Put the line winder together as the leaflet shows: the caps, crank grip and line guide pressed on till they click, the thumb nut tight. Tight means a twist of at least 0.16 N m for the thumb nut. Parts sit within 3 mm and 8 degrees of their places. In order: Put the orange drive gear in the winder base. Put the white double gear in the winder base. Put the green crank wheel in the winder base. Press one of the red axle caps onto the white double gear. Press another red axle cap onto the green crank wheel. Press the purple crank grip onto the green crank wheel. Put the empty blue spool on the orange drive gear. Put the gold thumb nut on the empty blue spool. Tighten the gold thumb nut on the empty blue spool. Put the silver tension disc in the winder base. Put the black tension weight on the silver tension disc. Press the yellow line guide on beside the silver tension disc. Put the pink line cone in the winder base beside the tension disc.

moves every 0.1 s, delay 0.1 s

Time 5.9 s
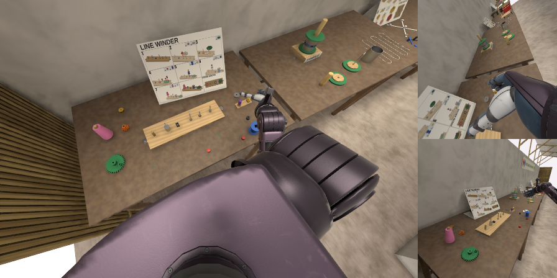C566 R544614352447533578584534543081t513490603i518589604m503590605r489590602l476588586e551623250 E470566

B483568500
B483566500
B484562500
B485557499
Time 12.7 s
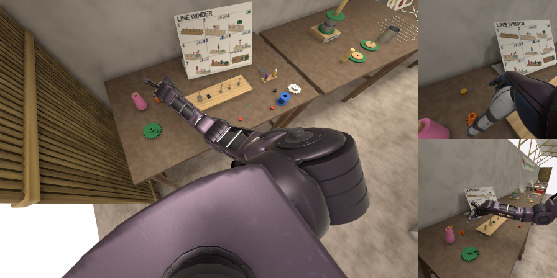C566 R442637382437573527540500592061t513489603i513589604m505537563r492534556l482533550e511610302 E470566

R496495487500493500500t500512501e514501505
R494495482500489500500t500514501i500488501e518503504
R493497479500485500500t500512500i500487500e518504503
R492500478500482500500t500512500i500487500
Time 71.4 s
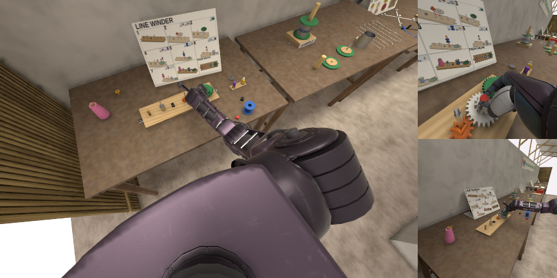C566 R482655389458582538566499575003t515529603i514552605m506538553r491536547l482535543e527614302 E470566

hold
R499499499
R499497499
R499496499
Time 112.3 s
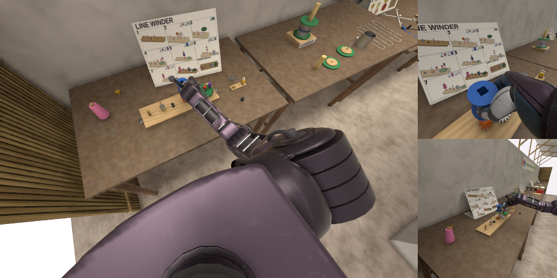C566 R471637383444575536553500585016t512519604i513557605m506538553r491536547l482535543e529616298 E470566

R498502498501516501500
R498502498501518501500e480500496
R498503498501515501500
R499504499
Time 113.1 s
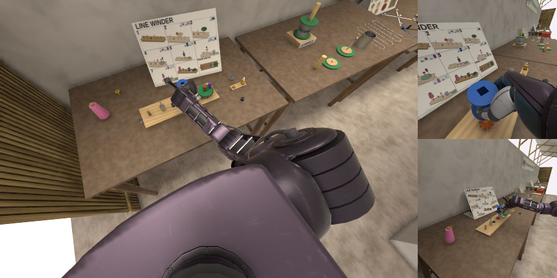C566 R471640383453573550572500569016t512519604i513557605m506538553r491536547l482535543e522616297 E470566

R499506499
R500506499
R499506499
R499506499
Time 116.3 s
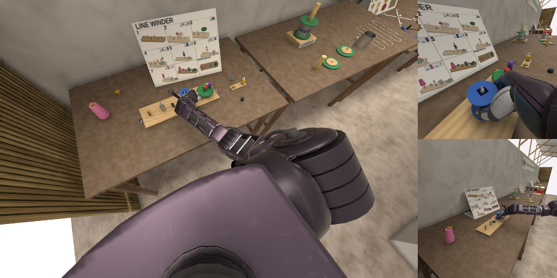C566 R471655383453573550572499569019t512517604i513559606m506538553r491536547l482535543e522616297 E470566

Rt500492500i500509500m500499504r500498503l501498502
Rt500496500i500506500m500500505r500499505l500499503
Rm500500505r500499504l501498504
R503498495m500500505l500499505
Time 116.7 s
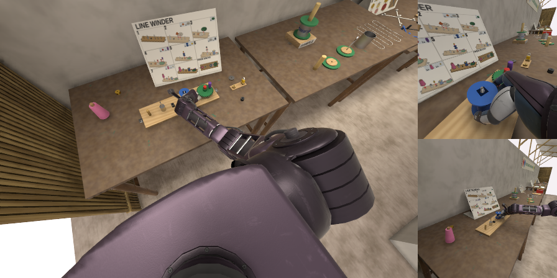C566 R471655383453573550572499569030t512510604i513568606m506538557r491534550l482534545e522616297 E470566

R509496489r500500502e516505495
R516493482499499500500m500499503r500500502e527508492
R520490477499497499500e534508489
R515483479498492498500r500500502l501500501
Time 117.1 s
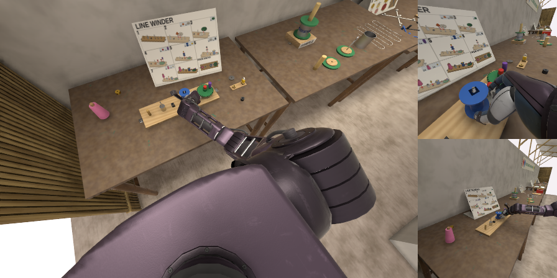C566 R476652377452573549571500570029t512511604i513568606m506537562r492534554l482533549e531618294 E470566

R504475485497487497500
R492468492496483496500
R486468495496481494500r500500501
R481472495496480494500
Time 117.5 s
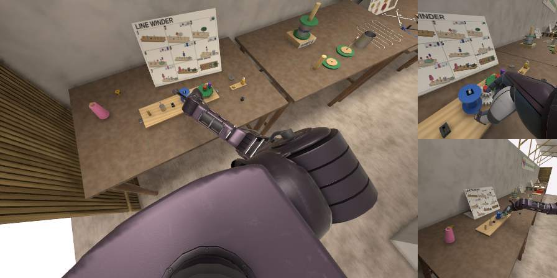C566 R476643373448577538559500581029t512511604i513568606m506537562r492534555l482533550e538618295 E470566

R477478492496480493500
R474484489497480493500e500488519
R473489487497479493500
R474492487498479493500e499487520
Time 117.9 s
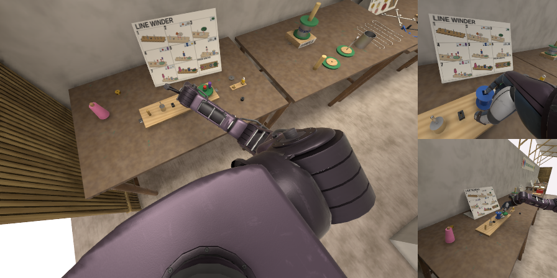C566 R468636370448583520536499593029t512511604i513568606m506537562r492534555l482533550e539614302 E470566

R474493487498479493500e497487519
R475494488498479493500
R475495487499480493500
R475496487499480493500
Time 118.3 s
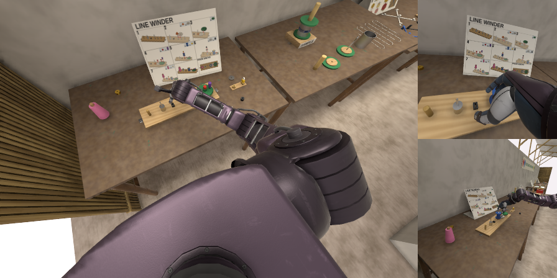C566 R458634364453588504509500600029t512511604i513568606m506537562r492534555l482533550e537609309 E470566

R475497487500479493500
R475498487501479493500
R475498486501479493500
R475498486502480493500
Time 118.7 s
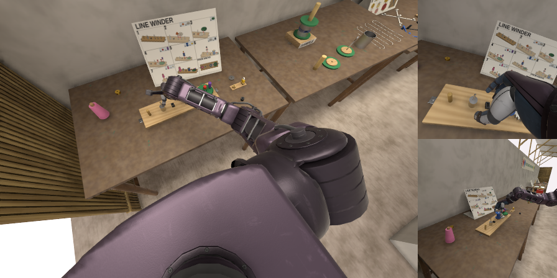C566 R449633359463592493481500598029t512511604i513568606m506537562r492534555l482533550e533605313 E470566

R475498486502480493500
R475499485503480493500
R475499485503480493500
R475499485503480494500
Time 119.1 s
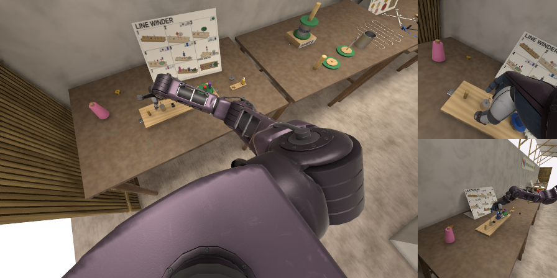C566 R439633353476596487453500588029t512511604i513568606m506537562r492534555l482533550e525601317 E470566

R475500485504480494500
R474500484505480495500
R474501483505479495500e479488505
R473502482505479495500
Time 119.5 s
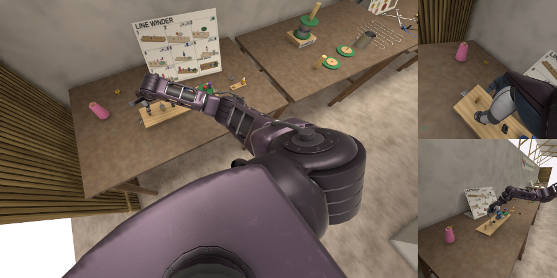C566 R430633348485598487433500575029t512511604i513568606m506537562r492534555l482533550e519598318 E470566

R473503482505480495500
R471504481506480495500
R469505480506480496500
R471508481506482497500
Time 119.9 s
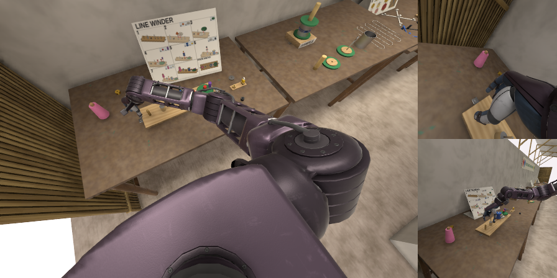C566 R419635341496600492414501551029t512511604i513568606m506537562r492534555l482533550e506592318 E470566

R473510482506483498500
R478511484505486498500
R482511487504489499500
R489509491503493499500
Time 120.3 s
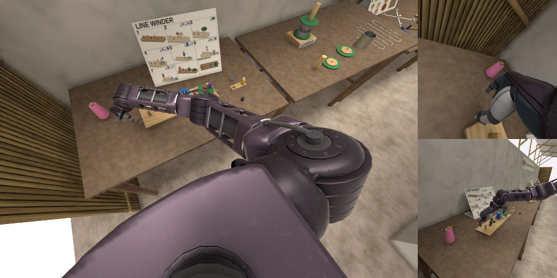C566 R411639336500600498406501535029t512511604i513568606m506537562r492534555l482533550e499591315 E470566

hold
hold
hold
B501500500
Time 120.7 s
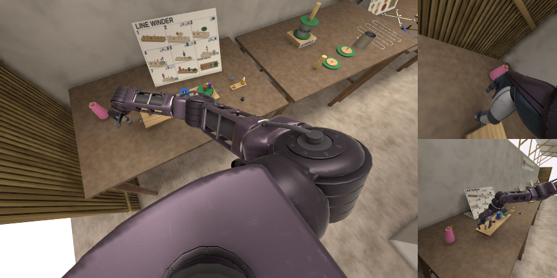C566 R409641335500600500405500531029t512511604i513568606m506537562r492534555l482533550e496590313 E470566

B506500500
B515499500
B526499500
B536499500
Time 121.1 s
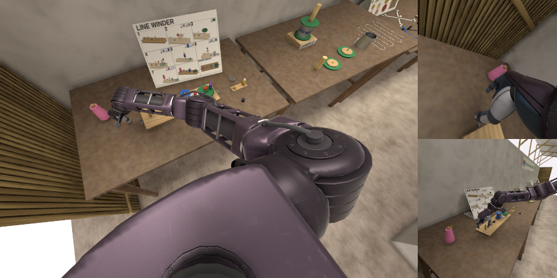C565 R409640335500600500405500531029t512511604i513568606m506537562r492534555l482533550e496591314 E470566

R498503503499500500500 B544498500
B551498500
B558498500
B561498499
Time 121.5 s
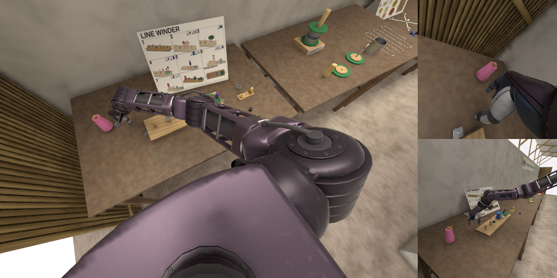C566 R409641335500600500405500531029t512511604i513568606m506537562r492534555l482533550e495591314 E470566

R499500500 B564497499
B564497500
B564497500
B559498500
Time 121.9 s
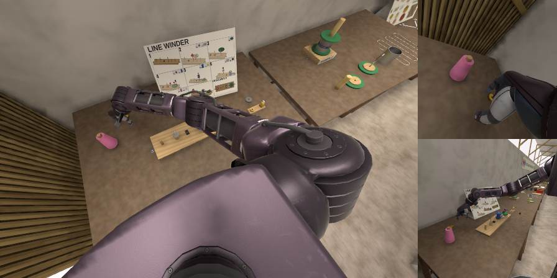C566 R409641335500600499405500531029t512511604i513568606m506537562r492534555l482533550e497590310 E470566

B555498500
B548498500
B540498500
B530499500
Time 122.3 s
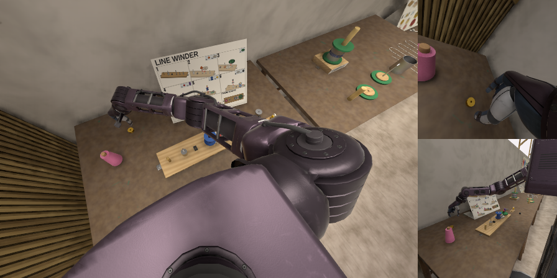C566 R409641334500600499405500531029t512511604i513568606m506537562r492534555l482533550e498590311 E470566

B521499500
B510500500
hold
hold
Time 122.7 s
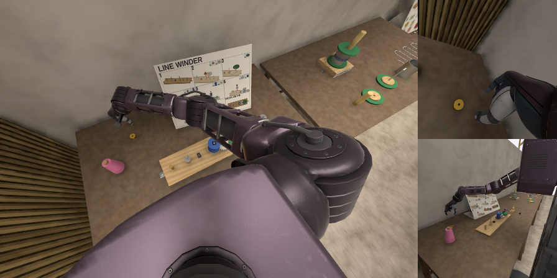C566 R409641334500600499405500531029t512511604i513568606m506537562r492534555l482533550e497591312 E470566

hold
hold
hold
hold
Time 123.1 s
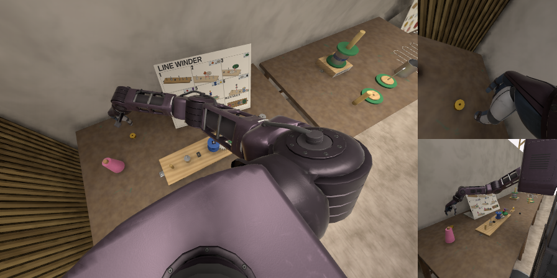C566 R409641335500600499405500531029t512511604i513568606m506537562r492534555l482533550e496590313 E470566

hold
hold
R500503499e500503500
R500511499e500511500
